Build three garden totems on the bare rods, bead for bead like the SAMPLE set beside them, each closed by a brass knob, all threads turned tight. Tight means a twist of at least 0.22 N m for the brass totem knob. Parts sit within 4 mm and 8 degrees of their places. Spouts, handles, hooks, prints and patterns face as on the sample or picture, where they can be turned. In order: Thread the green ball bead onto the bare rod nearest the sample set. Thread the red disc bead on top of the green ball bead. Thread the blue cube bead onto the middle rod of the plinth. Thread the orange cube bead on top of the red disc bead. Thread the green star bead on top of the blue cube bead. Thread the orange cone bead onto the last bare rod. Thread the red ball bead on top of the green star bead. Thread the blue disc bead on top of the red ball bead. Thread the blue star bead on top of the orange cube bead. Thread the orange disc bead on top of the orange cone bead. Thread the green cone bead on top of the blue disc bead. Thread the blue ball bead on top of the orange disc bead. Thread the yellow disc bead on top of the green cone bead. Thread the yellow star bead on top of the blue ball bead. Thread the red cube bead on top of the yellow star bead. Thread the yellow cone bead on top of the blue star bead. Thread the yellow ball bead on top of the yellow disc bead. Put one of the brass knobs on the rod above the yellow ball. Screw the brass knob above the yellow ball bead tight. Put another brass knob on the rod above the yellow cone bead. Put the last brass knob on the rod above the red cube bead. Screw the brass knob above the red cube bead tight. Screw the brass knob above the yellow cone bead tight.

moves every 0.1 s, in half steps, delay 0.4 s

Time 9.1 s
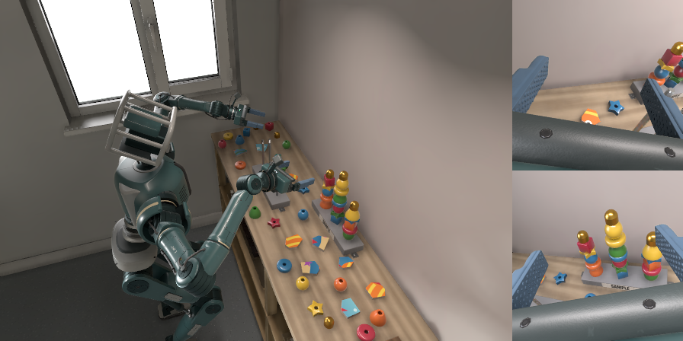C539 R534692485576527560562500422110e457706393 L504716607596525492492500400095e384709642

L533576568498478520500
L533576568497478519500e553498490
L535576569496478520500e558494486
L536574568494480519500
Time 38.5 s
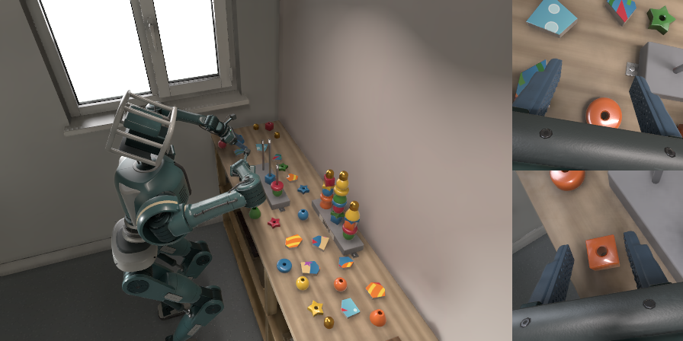C539 R481773581503572569600499497052e492706475 L477765631565573521530501405070e370722643

R501550507500502500500 L527506492500518500500
R501540503 L533508491500522500500
R498528499 L535508490500522500500
R501518498500500500460 L535508490500524500500
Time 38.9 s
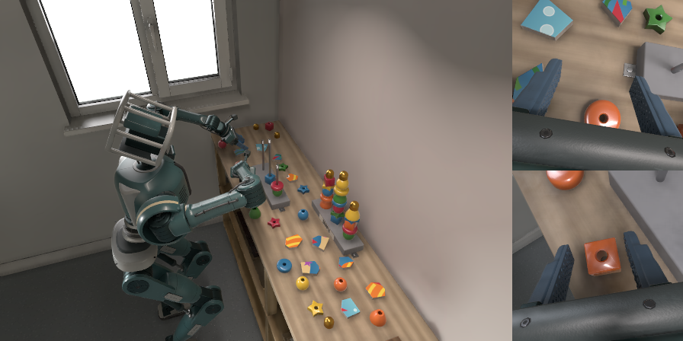C539 R481776583503572569600499497052e493709477 L479766631566572519527501404070e371721643

R500510500500500500460 L537508491500524500500
R500506500500500500460e498498504 L538508489500524500500e533482502
R500502500500500500461 L538508489500524500500e534482500
R500502500 L535508490501524498494e535486499
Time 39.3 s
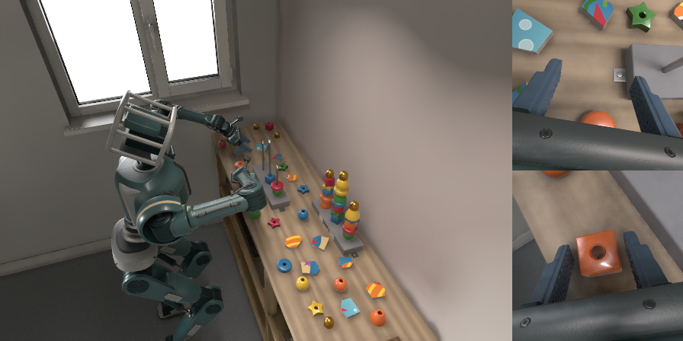C539 R481785584504572569600499496052e493716479 L485767629568573510513501401070e376720643

L535508490498524499500
R500500500 L538506489498524499500
R500488500 L538508489500524500500
R501470498 L536510488503524499500
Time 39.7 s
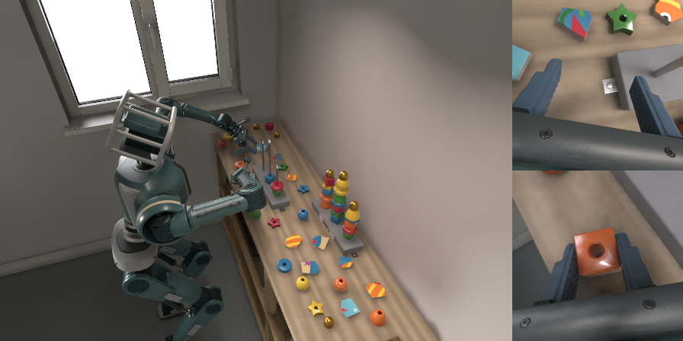C539 R481786584504572569600499496037e493716480 L494769626568573496493501400070e383716643

R508440490500502500500 L535510490502524501500
R516418479500508500500e497438469 L535508490500524500500
R531410460500516500500e497432448 L535508490500526500500
R542412445500524500500 L535508490501526498500
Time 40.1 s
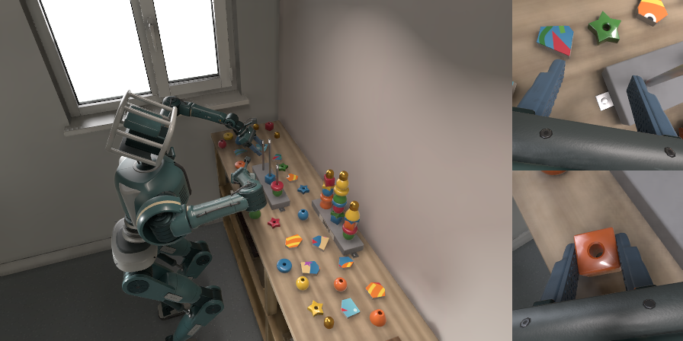C539 R481786584504572569600499496037e493715479 L500771624567573485478500402064e391715643

R548418433500528500500 L536510488500524500500
R552422430500528500500 L536508488500524500500
R553424429500528500500e486454426 L535508490500524500500
R553424429500528500500e480454428 L535508490501524498500
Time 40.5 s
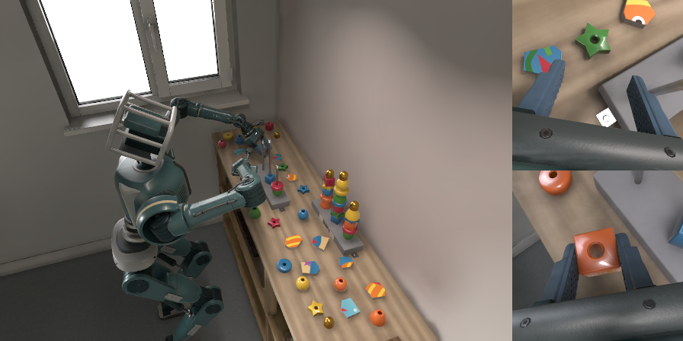C539 R485769578509572568599499488037e493704473 L509773621562573472459500409064e400716642

R553426429500528500500e477460430 L535508490501524498500
R553426429500528500500 L533508491500522500500
R551430432498526499500 L529506493500518500500
R547434439498524499500 L522504494500514500500
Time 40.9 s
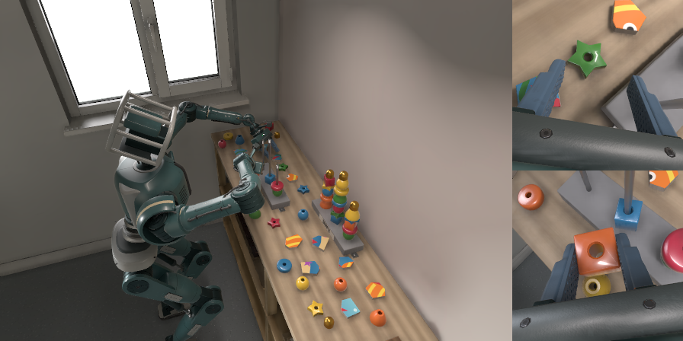C539 R496752563523572565595499468037e491694457 L516775619556573461443500418064e410720639

R536450456500518500500 L515504494500510500500
R523468471500512500500 L509502496500506500500
R510486485500506500500
hold
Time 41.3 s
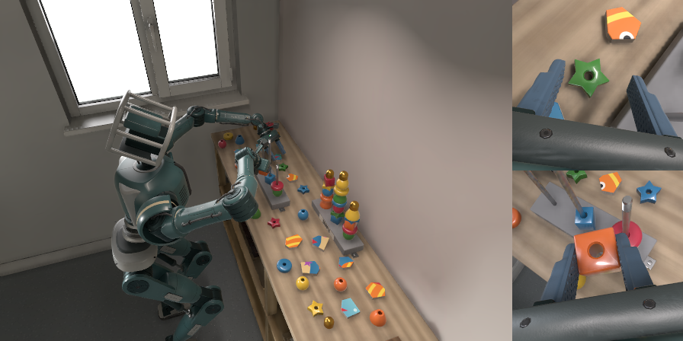C539 R506737548535572560587499450037e486688443 L522776617550573453432500427064e420724634

hold
hold
R507498513 L506508494
R516496525 L510518490
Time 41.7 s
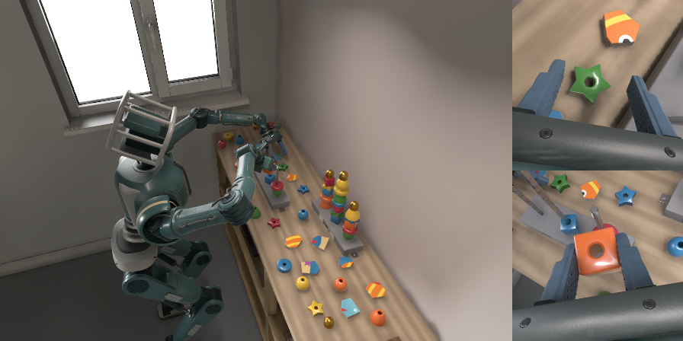C539 R510731543539572557583499444037e483686437 L524777616548573451429499430064e424725632

R529492543 L511538488
R535492556e509496558 L509550491
R535494553500502500500 L505548496
R526502540 L503538499501502498500
R514510519 L500526500
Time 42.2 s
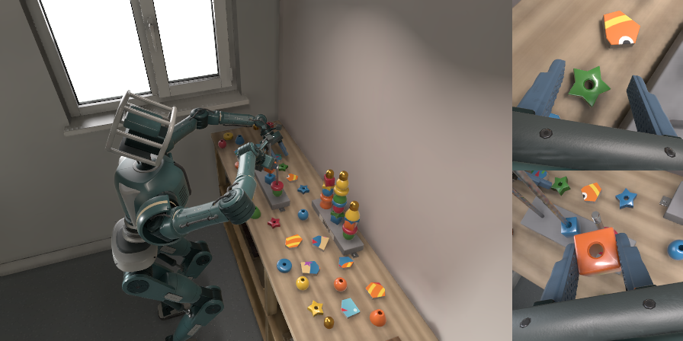C539 R511731544539572557583499444037e484686440 L525778615548573451429500430064e425726632

R505516507 L501518498
R500518500501500498500 L500512500
R498520499 L500506500500500500460
R500522500 L500502500500500500460
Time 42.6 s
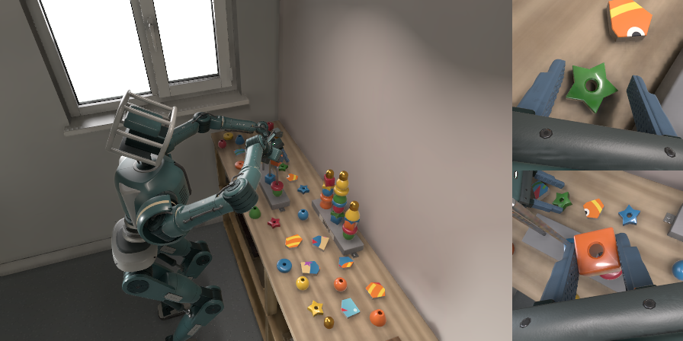C539 R518730555540573556582499443037e486686450 L526788614548573451429500430064e427731630

R500526500 L500502500500500500460
R500534500
R498544499 L500500500
R498558499 L500494500500500500460
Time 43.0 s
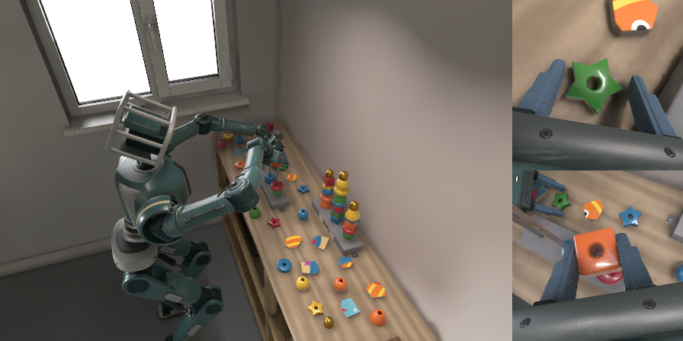C539 R519734556540572557582499443037e487687451 L526791614548572451428500430064e428733629

R500570500e511522508 L500490500500500500490
R500570500e510522510 L500482500500500500490
R498564499e511524508 L500472500500500500490
R498548499e511522506 L500460500
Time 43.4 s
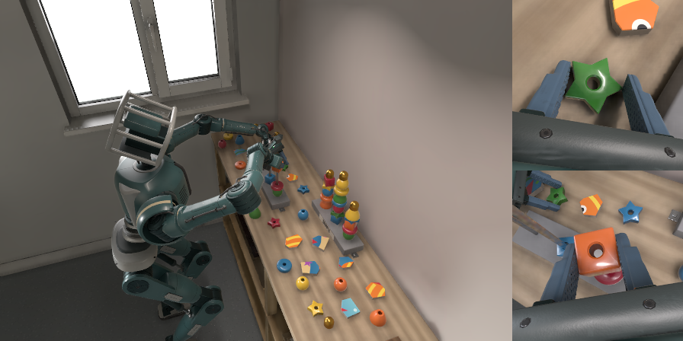C539 R519741556540572557582499443037e488690452 L526791614548572451428500430052e428733629

R498536499e507516504 L498454499
R500522500 L497450501
R500514500500500500520 L500450500
L501456498
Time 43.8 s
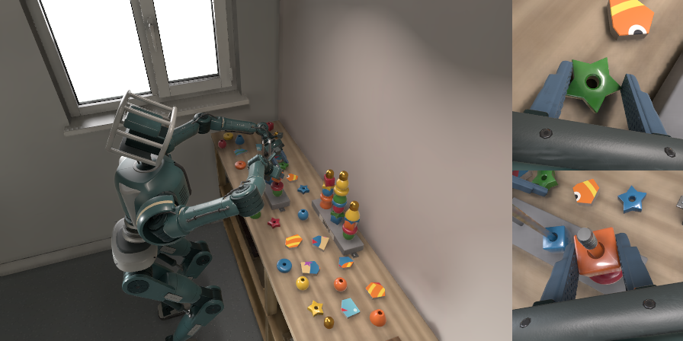C539 R519755556540572557582499443037e491695454 L526788614548573451428500430051e427731630

L500466500
L499478502
L500486500e503486499
R495492493 L500494500
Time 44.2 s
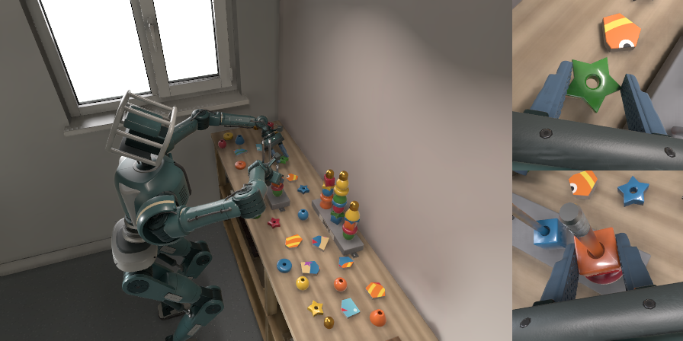C539 R519760556540572557582499443038e492697454 L526778614548573451428500430051e426726631

R487482482
R478464465
R472454448
R480460425500506500500e477474426
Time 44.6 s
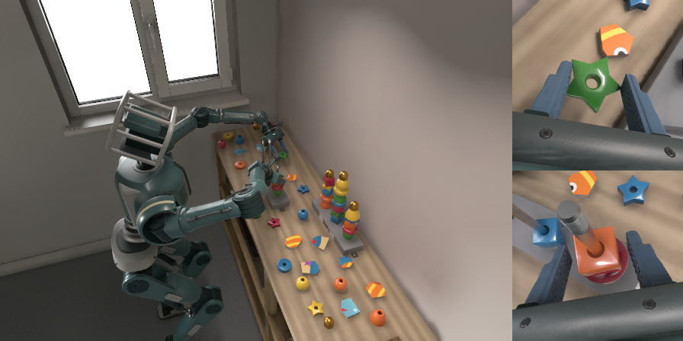C539 R519761556540572557582499443057e492698454 L526772614548573451428500430051e426723631

R494478408499514502500e475484418
R510500398499520502500e477500414
R521512395500522500500e477514414
R526520395500522500500e476522416
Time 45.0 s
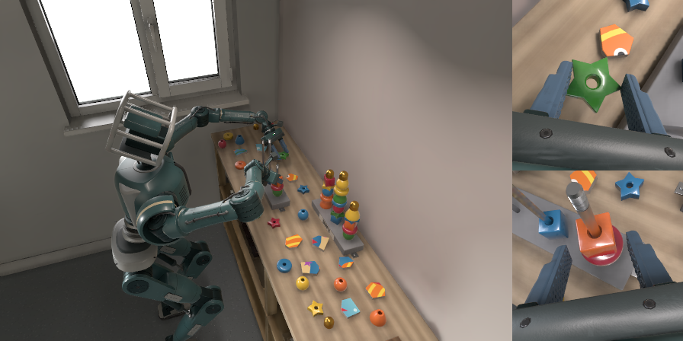C539 R515754550540572557582499443057e489694447 L526772614548572451428500430051e426723631

R526520395500522500500e470528417
R527522396499524502500e466532420
R527522396497524501500
R527522396498522499500e461554421
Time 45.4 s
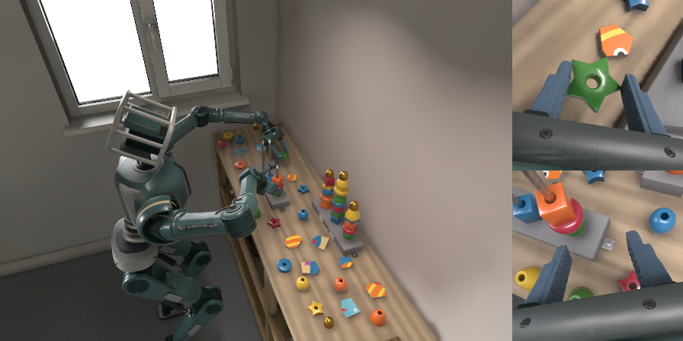C539 R515753529547572552575499433057e484693429 L526772614548572451428500430051e426723631

R528522395500522500500
R527522394500524500500
R526520395500524500500e444560435
R527522396498524499500e444554444 L500500500
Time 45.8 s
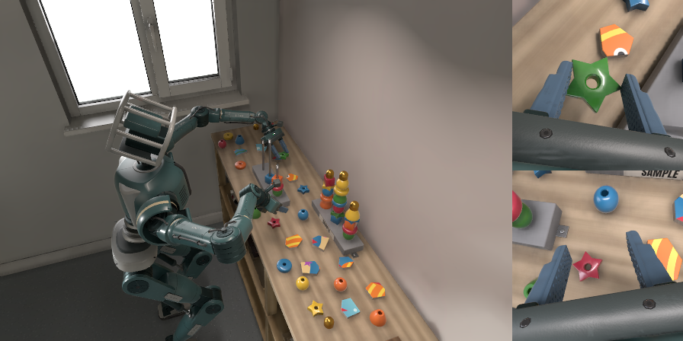C539 R520757507554572543563500422057e477700412 L526772614548572451428500430051e426723631

R528522395498524499500
R527520396500522500500
R525520397500522500500
R524520402500522500500
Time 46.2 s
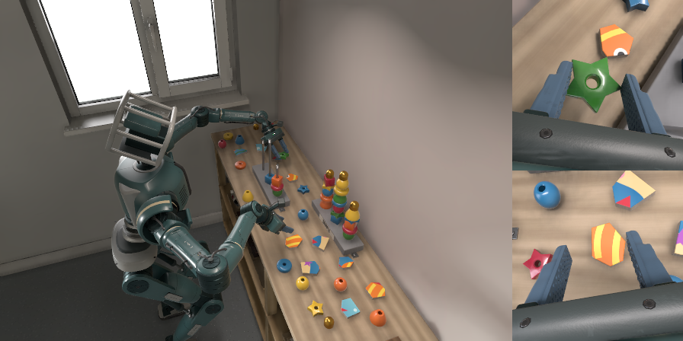C539 R525761488560572535551500414057e466713397 L526772614548572451428500430051e426723631

R523518412498520499500
R518514434500516500500
R511508460500510500500
R505504482
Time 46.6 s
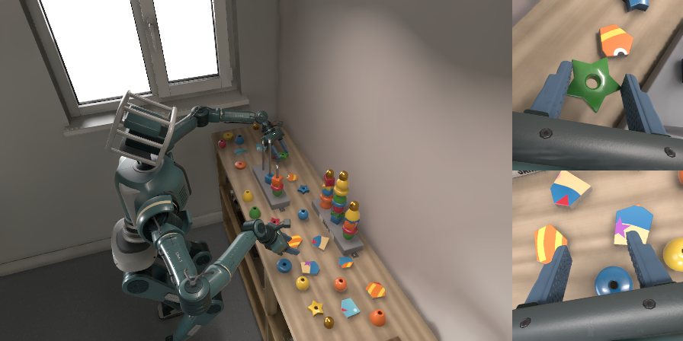C539 R531766464565572524534500406057e453722388 L526772614548572451428500430051e426723631

R501500494
hold
hold
B500500501
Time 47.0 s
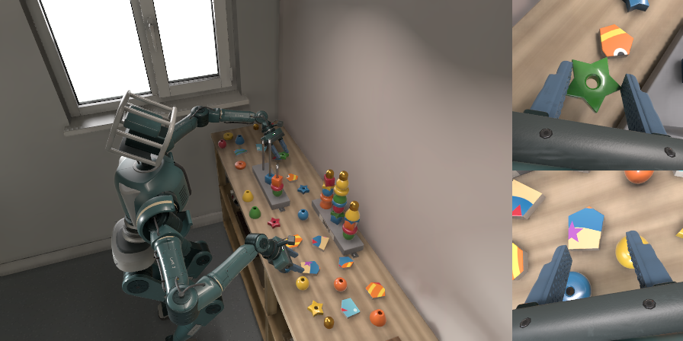C539 R534769449568572516524500403057e446727385 L526772614548572451428500430051e426723631

B500500510
B499499526
B499499544
B499499557
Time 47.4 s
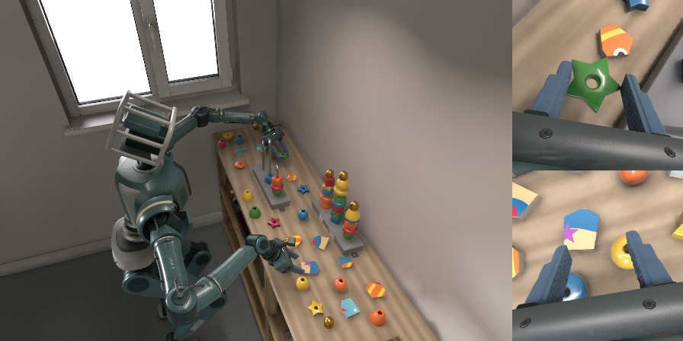C539 R534769449568572516523500403057e446727385 L526772614548572451428500430050e426723631

B499499564
B499499565
B499499559
B499499546
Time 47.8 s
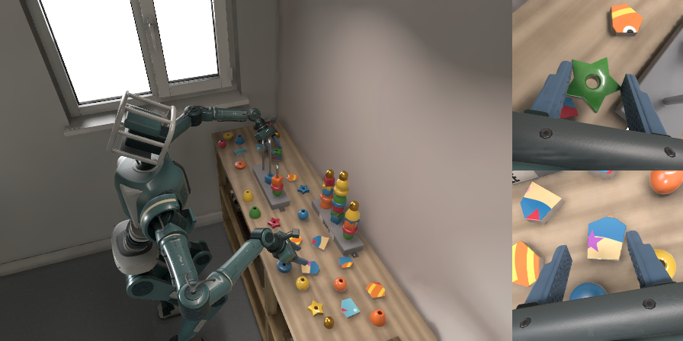C539 R538769461566572522532500405057e454727388 L516772625552573455435500424050e418723633

B499500529
hold
hold
hold
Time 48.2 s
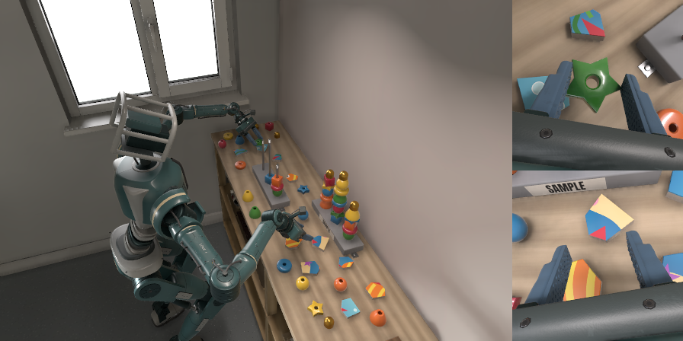C539 R544769488561572533548500412057e474727402 L493772645560572465449500414050e394723635

hold
hold
R507500488500502500500 L499494490
R517502473500506500500 L498484478500498500500
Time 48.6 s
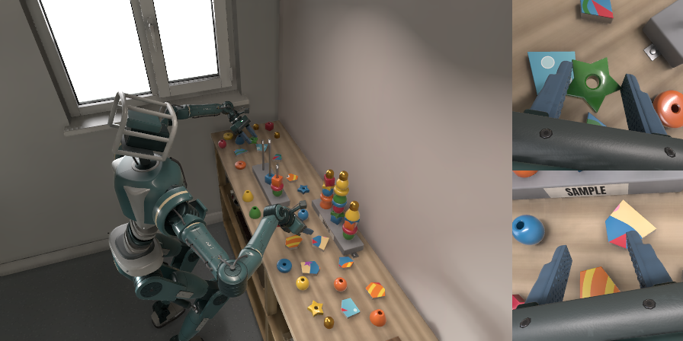C539 R544769493560572535551500414057e479727406 L488772648561572467452500412050e387723635

R532504449500514500500 L496468457500496500500
R546506429500518500513 L494456440500494500500
R554508414500522500500 L493448425500494500500
R560508407500524500500 L494442419499492502500
R561508406500526500500 L493440416499492502500
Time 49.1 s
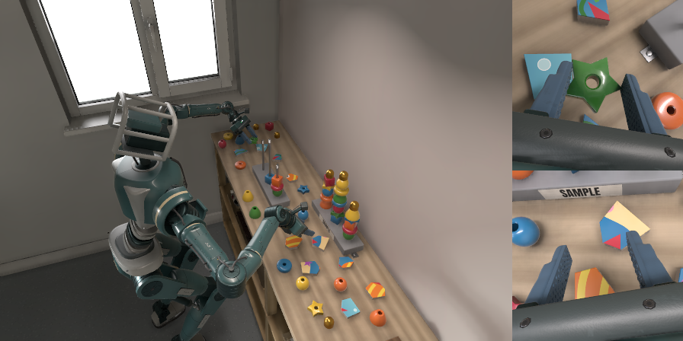C539 R546769490561572534549500413057e478728405 L488771646561572467453500412050e386722636

R561508406498526499500e486512492 L495440417500492500500
R559508405498524499500 L499438419498492499500
R561506406500524500500 L504436418498494499500
R560508403500526500500 L509436418500494500500e511442481
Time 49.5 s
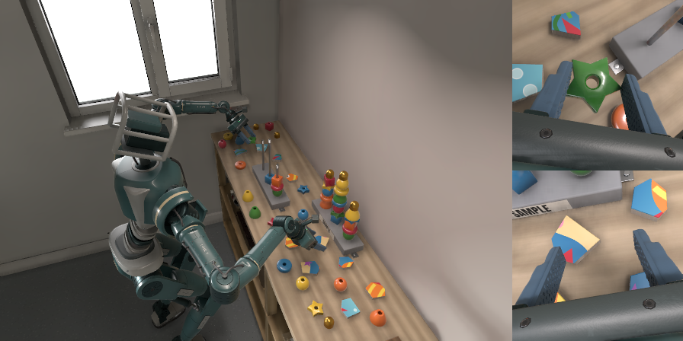C539 R556771474565572525536500407070e473730402 L487760632562573471457500410050e379714636

R559508405500526500500 L514434421500492500500e516436475
R559508405500524500500 L518432426499492502500
R561508406498524499500 L523432426499492502500
R561508406498524499500 L528430429500492500500
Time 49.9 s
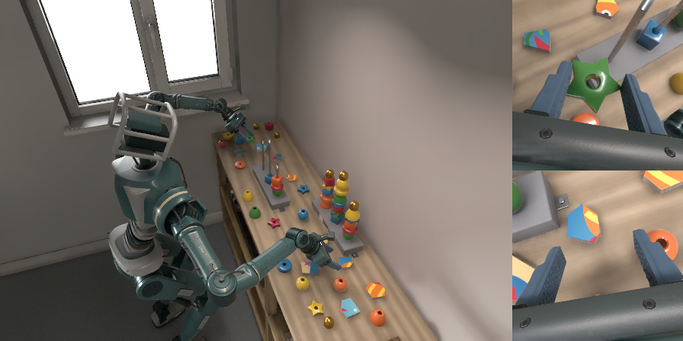C539 R569773454568572513519500402070e472732401 L487747615564572474462500407050e377704635

R558508407498524499500 L529432431500492500500
R556506410500524500500 L530434437498492499500
R552504419500522500500 L527442442498494499500
R537504441500516500500 L520458459500496500500
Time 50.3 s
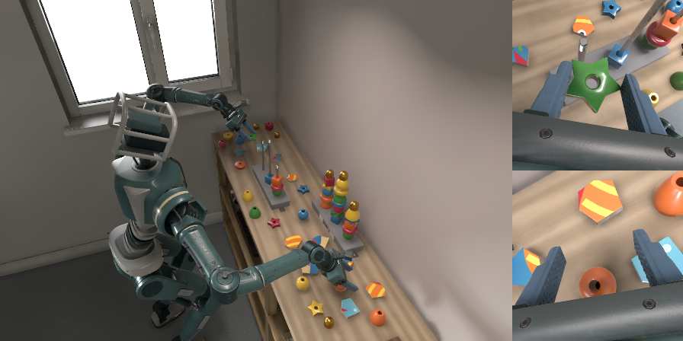C539 R581774434569572501501500400070e474730403 L490733599565573478468500405050e381691629

R523504462498510499500 L512474475501498498500
R511500483 L504488489
hold
L500498500
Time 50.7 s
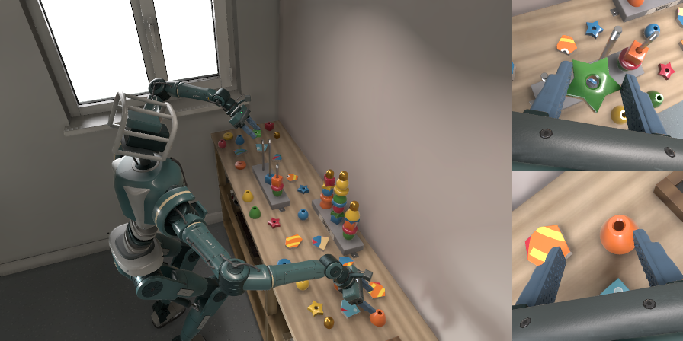C539 R592776415568572489484500401070e482726408 L496720586566573482473500404050e389681620

hold
R501502498 L502500501
R508508498 L513500498
R515516497 L529500493500498500500
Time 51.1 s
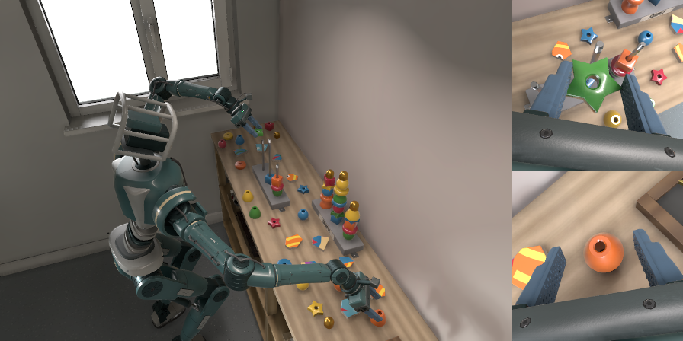C539 R595776410568572486480500402070e484725410 L498716583567572483474501403050e390679618

R519534499 L550500484499496502500
R515550497 L560502478500496500500
R510552499 L551508482e547496469
R503540499 L531512490500498500500e529498480
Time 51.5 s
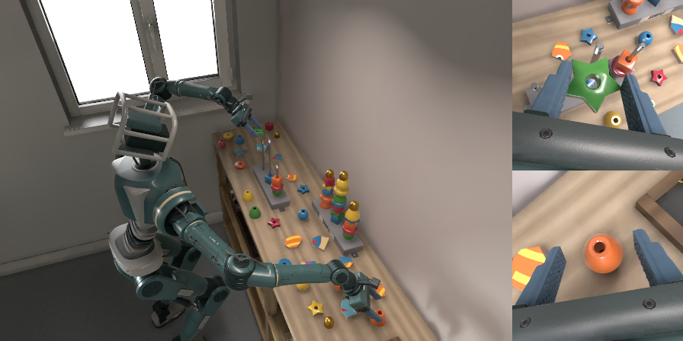C539 R596777409568572486480500402070e485725410 L499716582567572483474500403050e391679618

R499526502 L513516498500498500500
R499518502500502500460 L504518500
R500512500500502500460 L500522500
R500506500500500500460 L500522500
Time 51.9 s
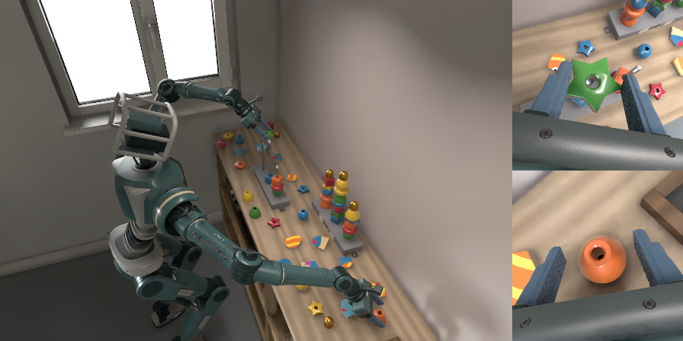C539 R599785409568572486480499402070e490725415 L509717579567573484476500403050e401679612

R500502500500500500460 L500526500
R500502500500500500460 L500534500
R500502500500500500490 L500546500
R500500500500500500490 L500558500
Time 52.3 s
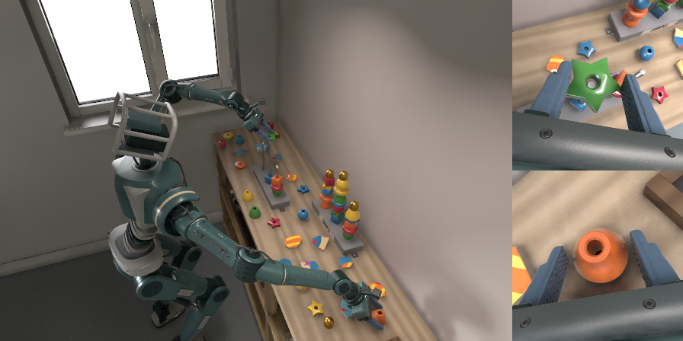C539 R599789409568572485479499402064e491726416 L511720578567573485477500403050e403679611

R500488500500500500490 L500572500
R499472502 L500582500
R492450511 L500588500
R481438526500498500500 L498588499
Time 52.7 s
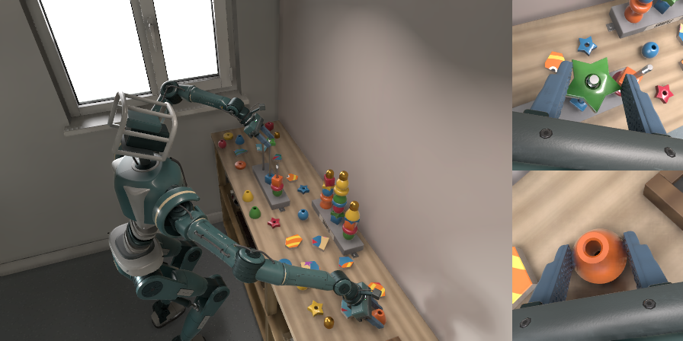C539 R599790409568572485479500402052e491726417 L511728578567573485477501403050e404681612

R463444550500496500500 L497588501e523512492
R447456571502494501500 L497586501e525512488
R436470583501492498500 L500580500e524526497
R433480589500492500500 L500570500e520544513
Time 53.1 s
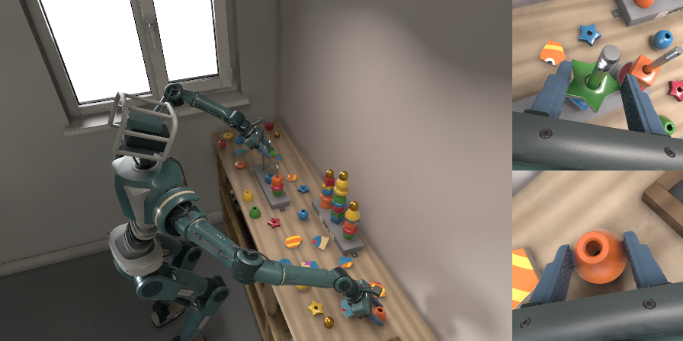C539 R599786409568572485479499402052e489725414 L511742578567573485477500403050e406685613

R432484590500492500500 L500552500e512546520
R432484590502492501500 L499536502e506540519
R432486590502492501500 L500524500e503532515
R432486590502492501500 L500514500500500500520e500524512
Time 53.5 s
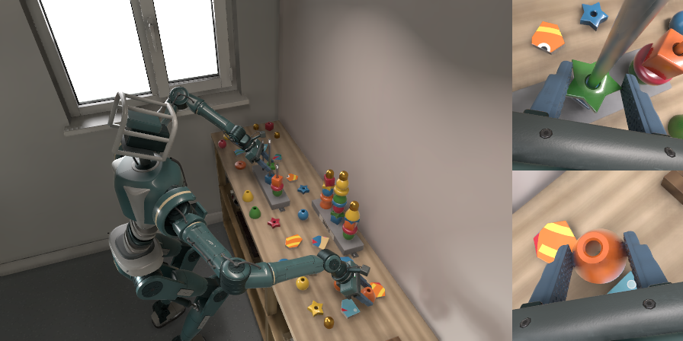C539 R589775423568572488483500401052e480727406 L511762578567573485477501403050e411689612

R432486590500492500500 L502506501e501516507
R430486589499492502500
R432486590499492502500
R432488590502492501500 L497498501
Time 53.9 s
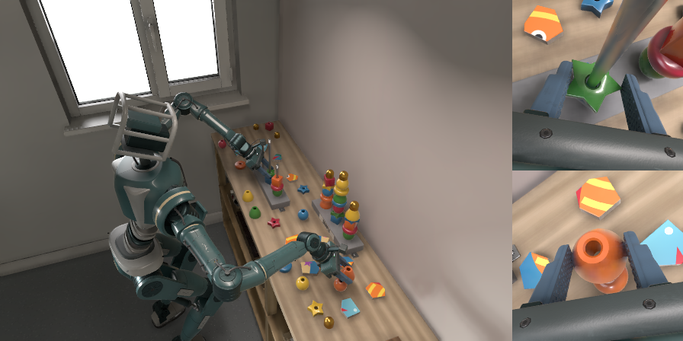C539 R577772439569572491488500401052e475729403 L511771578567573485477501403050e413697616

R432488590502492501500 L492494502
R433486589499492502500 L485486503
R433484589499492502500 L469472506
R433484589500492500500 L455460512
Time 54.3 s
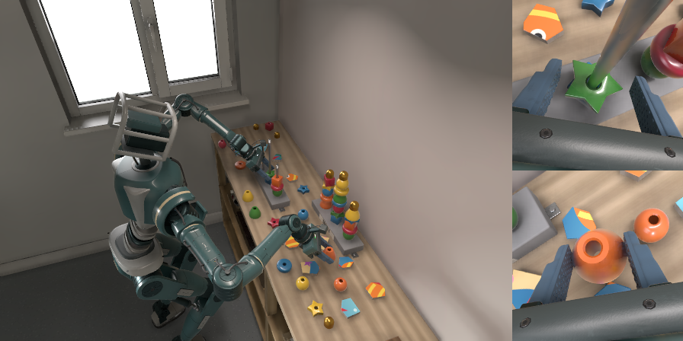C539 R561768460570572495494499400052e477728404 L511772578567572485477501403070e413699617

R431484588502492501500 L444460524500498500500
R433486589500492500500e551464560 L438468539500496500492e433474527
R433486589500492500500e555458571 L438484555500490500500e429486529
R433482589500492500500 L441496566500488500500e425516541
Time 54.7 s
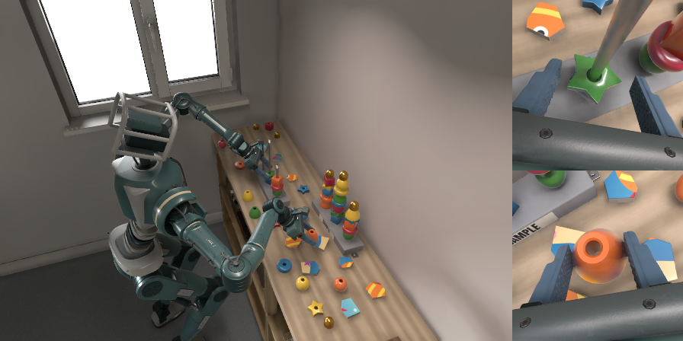C539 R548765479570572499499499400052e483725409 L508769579567573485477501403070e410697618

R431484588499492502500 L443508574500486500500
R433484589500492500500 L446514578500486500500
R433486589500492500500 L446516578500484500500e428538531
R433484589502492501500 L449516577500484500500e428538527
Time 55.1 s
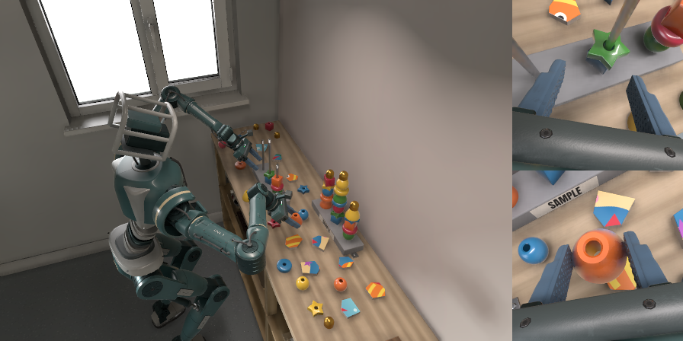C539 R534762498570571503505499400052e494718421 L495762587568572487481501402062e396692624

R436482591502492501500e519462615 L449516577500486500500e427544521
R440480593500492500500 L449516577502486501500e426544519
R446476594500492500500 L448516579501486503500e430536512
R450474596500492500500 L448516579500486500500e434528505
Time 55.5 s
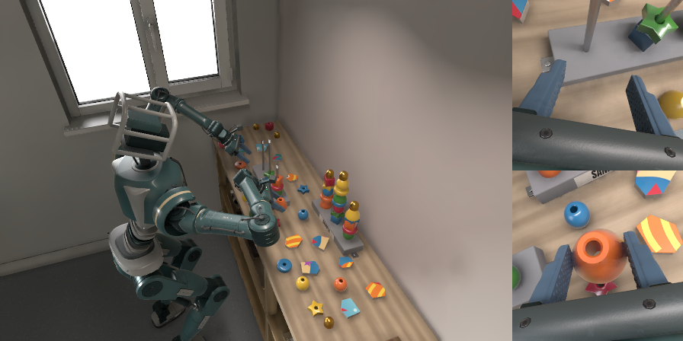C539 R520759516570571507510499401052e504710442 L484764602569572494491501400062e380699632

R458470598500492500500 L449516577500484500500e433532502
R463468601500492500500 L447516576500484500500e436540499
R471464603502492501500 L446514578500486500500e437532495
R475460603502492501500 L448514579500486500500
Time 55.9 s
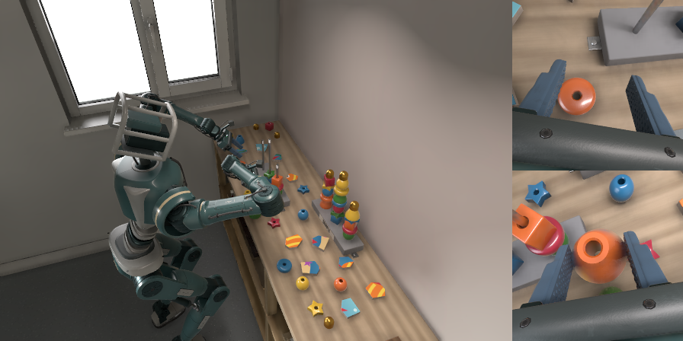C539 R508755536569571510516499401052e507703466 L473768619569573502501501400062e365707636

R478460602500492500500 L449514577500484500500
R480460603501492498500 L447518576499484502500
R480460603501492498500 L446516578500486500500
R481458601501492498500 L449514577500486500500
